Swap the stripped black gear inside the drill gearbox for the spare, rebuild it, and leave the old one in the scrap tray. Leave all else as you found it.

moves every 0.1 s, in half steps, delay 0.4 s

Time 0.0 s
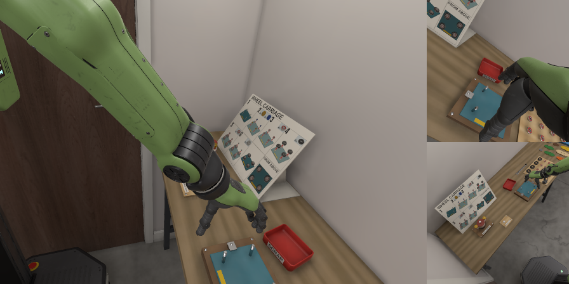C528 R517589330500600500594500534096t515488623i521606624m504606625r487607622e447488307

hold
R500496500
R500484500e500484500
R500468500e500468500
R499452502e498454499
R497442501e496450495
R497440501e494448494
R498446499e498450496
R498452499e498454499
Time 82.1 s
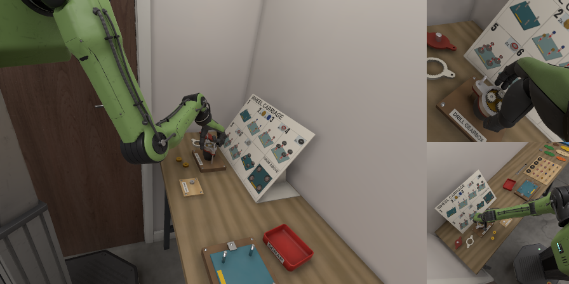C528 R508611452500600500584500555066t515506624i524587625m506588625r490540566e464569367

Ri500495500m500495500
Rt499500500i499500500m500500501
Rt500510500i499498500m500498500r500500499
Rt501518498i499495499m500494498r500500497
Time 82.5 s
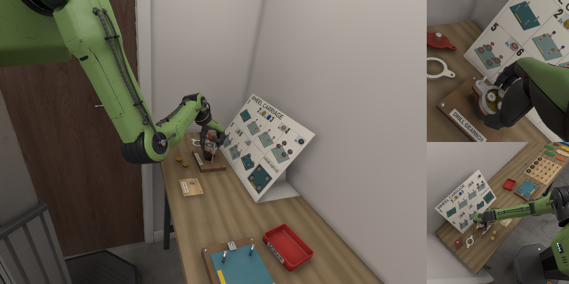C528 R508611452500600500584500555055t515511624i524581625m506581625r490540566e464569367

Rt501522497i500490498m500490497
Rt501520497r500500497
Rt501521497i499488499m500489498r500500497
Rr500500497
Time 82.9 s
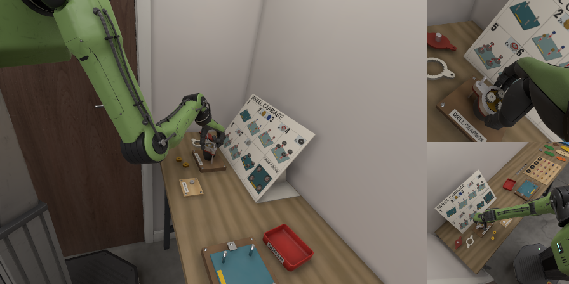C528 R508611452500600500584500555053t515511625i523580626m506579626r490540566e464569367

Rr500500497
hold
R500496500r500501497
R499482502498500499500
R499466502497500498500
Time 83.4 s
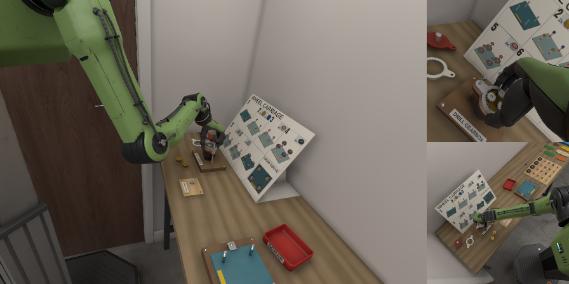C528 R508611452500600500584500555051t515513625i524579625m506578625r490540561e464569367

R499454502495500497500r500501499
R499448502495500497500
R499446502497502498500
R496446502498504499500r500501499
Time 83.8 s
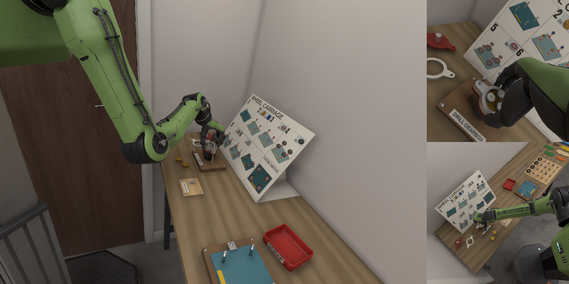C528 R508610452500600500584500555051t515512625i524578626m506578625r490541558e465569367

R489450510498500499500
R479458520500492500500
R462476536500480500500
R451490547500472500500
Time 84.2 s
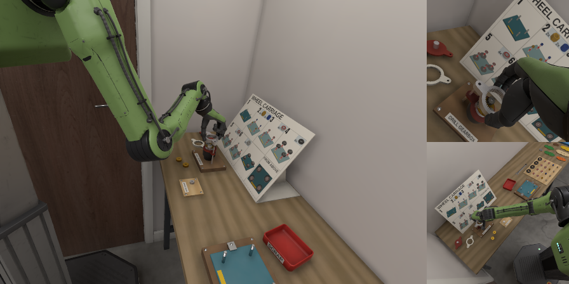C528 R508600452502600497584500554051t515512625i524578626m506578625r490542557e467568369

R440498557501466503500
R433500562502466504500
R430500567503464502500
R426500570503464502500
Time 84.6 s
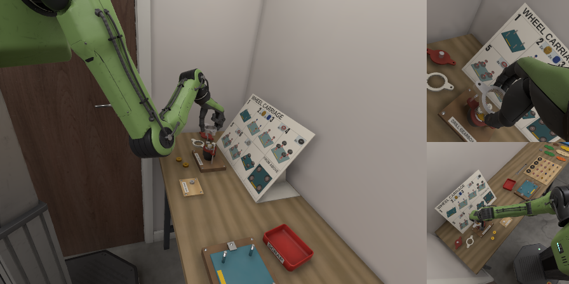C528 R504592455503600497581500559051t515512625i524578626m506578625r490543556e466568374

R426504570502466504500
R428514569502468504500
R439540559501472503500
R449564546502476501500
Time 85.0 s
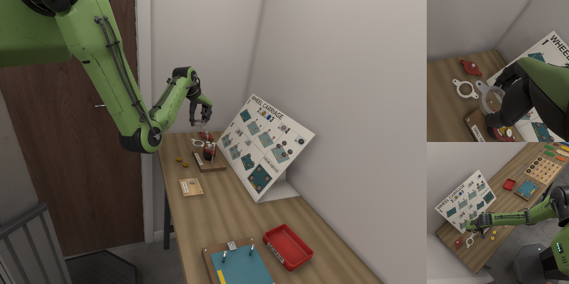C528 R491592468502600498564500576051t515512625i524578626m506578625r490543556e456572384

R469584525502486501500
R485594510500494500500
R496596502500498500500
R500594500
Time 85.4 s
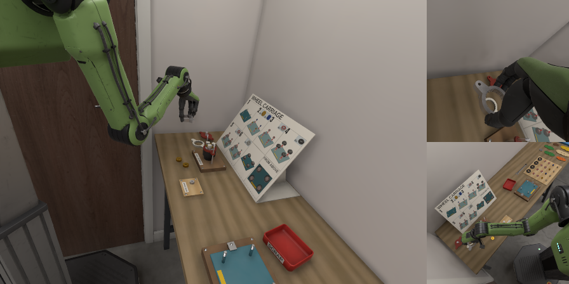C528 R477595481500600500545500589051t515512625i524578626m506578625r490543556e444572395

R500576500
R499556497
R498536499
R499524497t501516498i499491499m500492498
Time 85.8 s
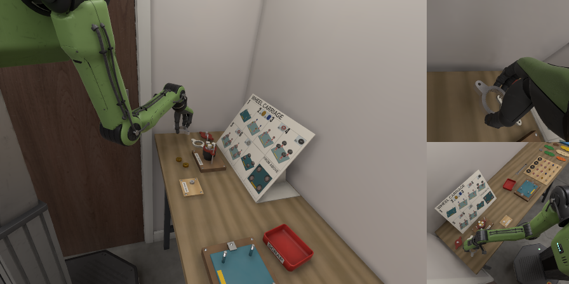C528 R473614485500600499539501592051t515512625i524578626m506578625r490543556e440573394

R500512500t500505500i500497500m500497500
Rt500499500i500501500m500501500
Rt500498500i500503500m500503500
Rt500498500i500504500m500504500
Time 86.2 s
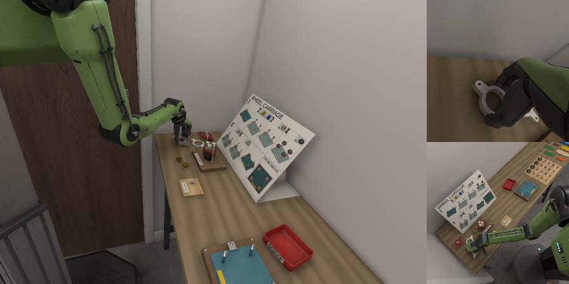C528 R473627485500600500539500592051t515512625i524578626m506578625r490543556e439573394

Rt500497500i500505500m500505500
Rt500495500i500508500m500509500r500498504
Rt500497500i500506500m500509500r500499505
Rt500499500i500503500m500507500r500500506
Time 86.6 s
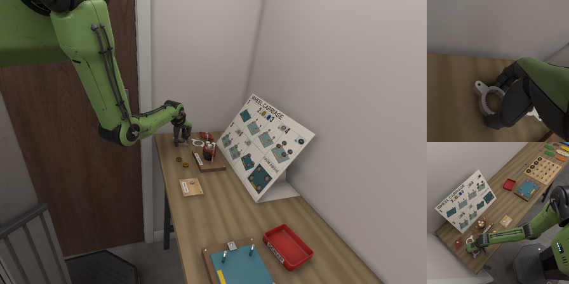C528 R473628485500600500539500592056t515509625i524580626m506580625r490543556e439573394

Rm500504500r500499506
Ri500499500
Rm500501500r500499503
hold
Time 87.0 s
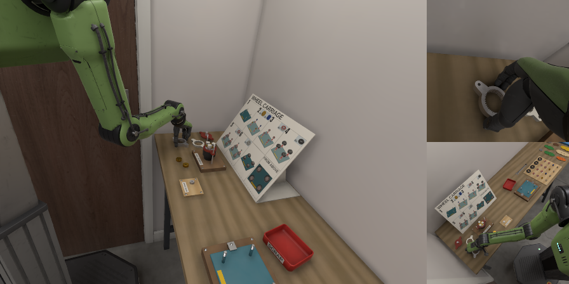C528 R473628485500600500539500592068t515506625i524588626m506588625r490541560e439573394

Rm500499500
hold
R500498500m500498500
R500484500
R500466500m500498500
R500440500
R500422500
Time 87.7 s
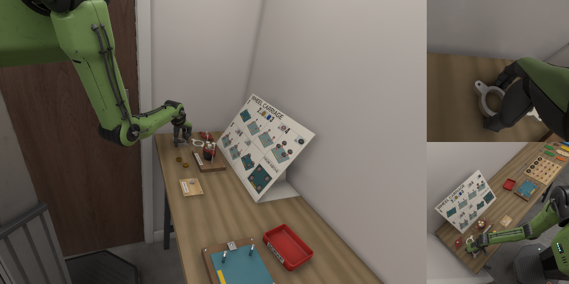C528 R473628485500600500539500592068t515506625i524587626m506590625r490540566e439573394

R501410498500502500500
R507406492500504500500
R523416477500512500500
R540430461500520500500
